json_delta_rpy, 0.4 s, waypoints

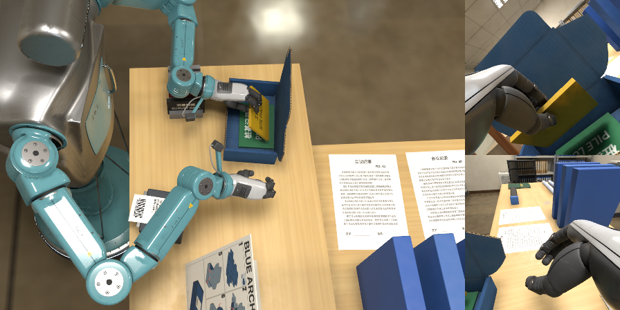R 573 -138 177, 24 60 -77, 92 -38 0, 30, tips 15 24 124, 21 69 125, 4 70 125. L 545 96 115, 63 3 -78, -78 -3 -63, 4, tips 15 -35 125, 21 -54 125, 4 -54 126. Base. Camera 476 -663 1453, 2 41 -91, 99 10 6

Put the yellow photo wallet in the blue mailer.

{"right": {"position": {"x": 0.0, "y": -0.4, "z": 0.1}, "thumb": {"thumb_x": 0.1, "thumb_y": -0.2, "thumb_z": 0.3}}, "left": {"position": {"x": 10.1, "y": -0.1, "z": -37.2}, "rotation": {"roll": -0.1, "pitch": -3.0, "yaw": -0.3}, "grip": 0.00, "thumb": {"thumb_x": 0.5, "thumb_y": -15.5, "thumb_z": -5.1}, "index": {"index_x": -0.6, "index_y": 8.9, "index_z": -3.4}, "middle": {"middle_x": 0.0, "middle_y": 9.0, "middle_z": -4.0}}, "base": {"forward": 0.0, "left": -0.1, "turn_left": 0.0}}
